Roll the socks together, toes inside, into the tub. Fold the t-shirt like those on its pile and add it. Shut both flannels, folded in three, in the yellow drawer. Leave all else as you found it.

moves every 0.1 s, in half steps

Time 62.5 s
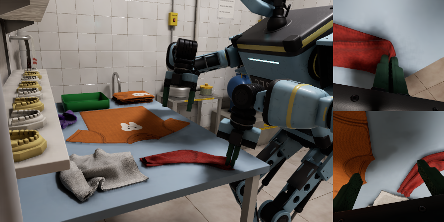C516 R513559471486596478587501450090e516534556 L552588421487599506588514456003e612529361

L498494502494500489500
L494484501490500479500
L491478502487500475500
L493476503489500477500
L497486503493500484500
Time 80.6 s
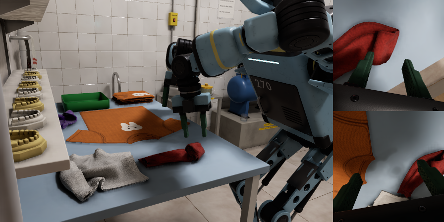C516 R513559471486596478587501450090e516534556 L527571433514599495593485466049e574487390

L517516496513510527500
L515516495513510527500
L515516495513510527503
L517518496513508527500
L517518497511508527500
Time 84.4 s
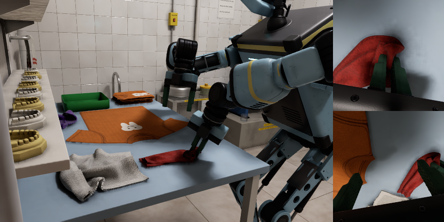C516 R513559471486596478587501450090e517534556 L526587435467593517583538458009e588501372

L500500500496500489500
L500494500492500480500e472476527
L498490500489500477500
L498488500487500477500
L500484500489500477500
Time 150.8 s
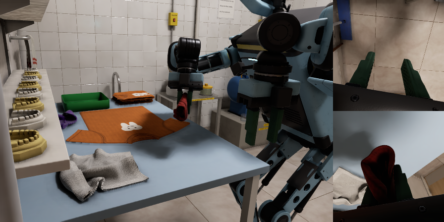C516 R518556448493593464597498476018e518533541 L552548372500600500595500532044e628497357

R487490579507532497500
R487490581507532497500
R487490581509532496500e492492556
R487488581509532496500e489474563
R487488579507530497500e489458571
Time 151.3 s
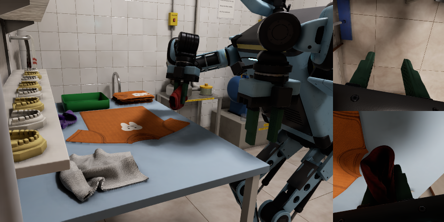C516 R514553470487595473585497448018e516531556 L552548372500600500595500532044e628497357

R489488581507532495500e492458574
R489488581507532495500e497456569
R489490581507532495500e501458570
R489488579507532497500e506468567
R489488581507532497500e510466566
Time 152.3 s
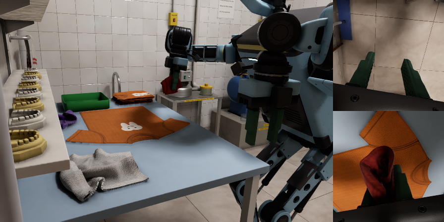C516 R508549512485598490540497408017e520516592 L552548372500600500595500532044e628497357

R491504563498536489500
R491502563500536492500
R492502564500536492500
R492504564500536492500
R491504563498536491500
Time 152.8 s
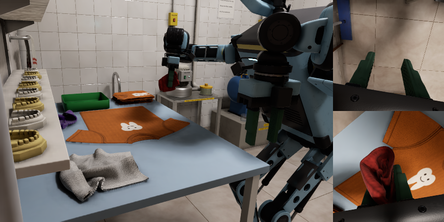C516 R506550529491599492507493400017e528517606 L552548372500600500595500532044e628497357

R491502563498536491500
R491502563500536492500
R491502561500536492500
R491504561498536489500
R491504563498536489500
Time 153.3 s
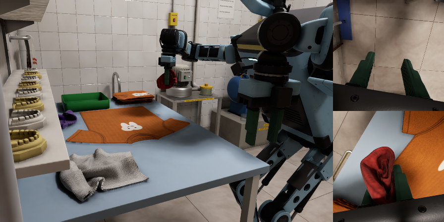C516 R503551546497600493473492404017e538516618 L552548372500600500595500532044e628497357

R491502563498536491500
R491502561500534492500
R491502561500536492500
R491502561498536491500
R491502563498536491500
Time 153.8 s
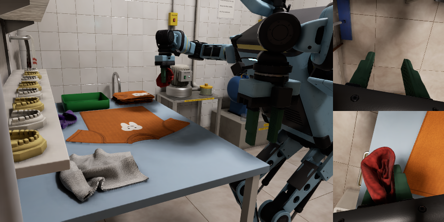C516 R501551563503600491443494418017e548515626 L552548372500600500595500532044e628497357

R491504561498536491500
R491504561500536492500
R491502561500534492500
R491502561498534491500
R490502557498534491500
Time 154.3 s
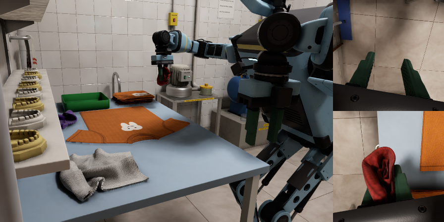C516 R498552580507599487419499441017e557512632 L552548372500600500595500532044e628497357

R494502536499522494500
R497500512
hold
hold
hold
hold
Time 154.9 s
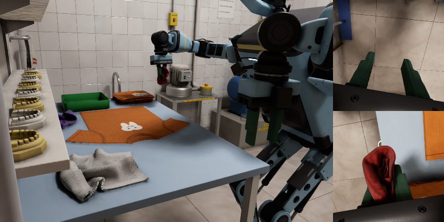C516 R498553585509599486414501449017e558512633 L552548372500600500595500532044e628497357

R500500500
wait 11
R481502482503488507500
R465506464505474513500
R456508456507468516500e456506474
R456506456506468518500
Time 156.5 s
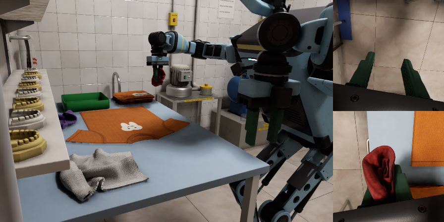C516 R490554577502600491425495434017e552514629 L552548372500600500595500532044e628497357

R456504456504468517500
R456506456505468515500
R456506456507468516500
R457506454506468518500
R456506456504470517500
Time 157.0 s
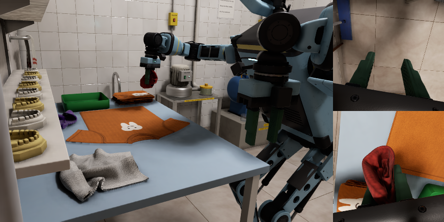C516 R479555565488599495449490415017e541516621 L552548372500600500595500532044e628497357

R456506456505470515500
R457506454505468515500
R457506454504468517500
R456504456506468518500
R456504456506468518500e476502470
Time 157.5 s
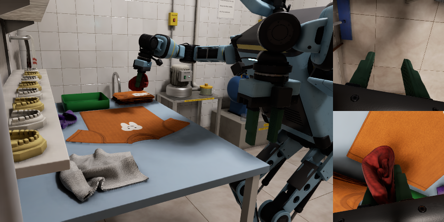C516 R467556553475597495478490403017e533519612 L552548372500600500595500532044e628497357

R457504454505468515500e478500471
R457504454505470515500e480502471
R457506454506470518500
R457506454506468518500
R457504452505468515500
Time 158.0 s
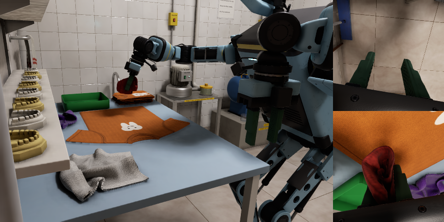C516 R455558540463592491508494401017e527519604 L552548372500600500595500532044e628497357

R457504452505468515500
R457504454504468517500
R462504457505470515500
R477502473504482511500
R492500490501494504500
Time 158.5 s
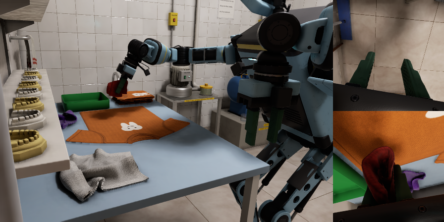C516 R446558530455588486531501405017e523521595 L552548372500600500595500532044e628497357

hold
hold
hold
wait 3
B500498500
B501495501
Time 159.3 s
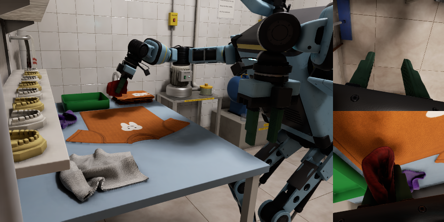C516 R446558531455588486531501405017e522521596 L552548372500600500595500532044e628497357

B502491503
B502487504
B503483504
B504480505
B504477506
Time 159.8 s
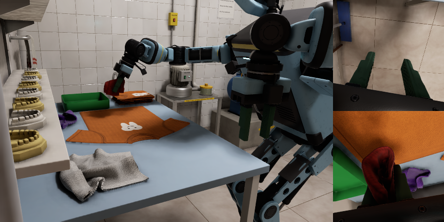C516 R441558535455588485533501406017e517521601 L550548379500600500594500533044e626497364

B504474506
R500500500 B505471507
B506468508
B506466509
R500502500500498500500 B506465509
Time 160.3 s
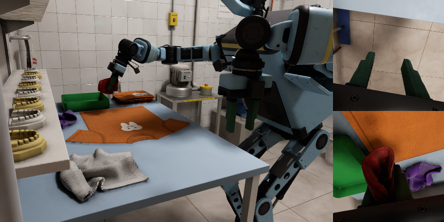C516 R432558544456588484536501407017e507521612 L546548391500600500593500536044e622497378

B507464509
B507462509
B507461510
B507461510
B507461510
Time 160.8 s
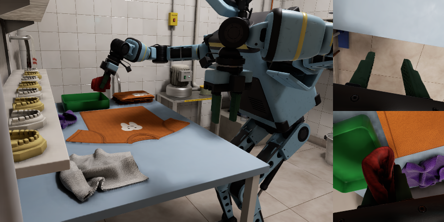C516 R421559556456588482540500408017e493521625 L540548407500600500592500539044e617497396

B507462509
B507462509
B507463509
B506465509
B506467509
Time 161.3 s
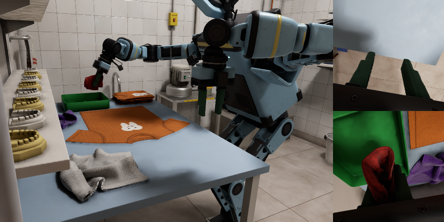C516 R409559566457588480543500410017e479521638 L533548421500600500590500543044e611497413

B506469508
B505472507
B504474506
B504477506
B504480505
